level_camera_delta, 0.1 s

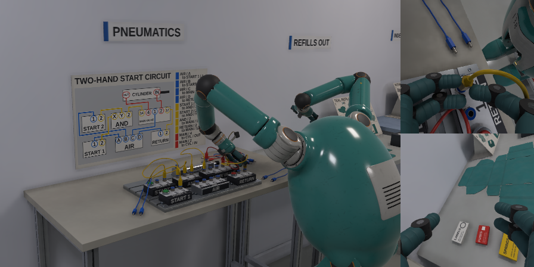R 532 414 2127, 27 45 85, 82 35 -45, 71, tips 0 -45 144, 12 43 145, -12 43 145. L 202 563 1762, 71 71 -2, 27 -29 -92, 5, tips 0 11 128, 12 -14 130, -12 -8 125. Base. Camera 1489, 0 24 97, 100 -2 0

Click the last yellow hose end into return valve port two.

R500500500500500500501t500500500i500500500m500500500 L500501501500500500495t500483488i500518490m500505497 B500500500
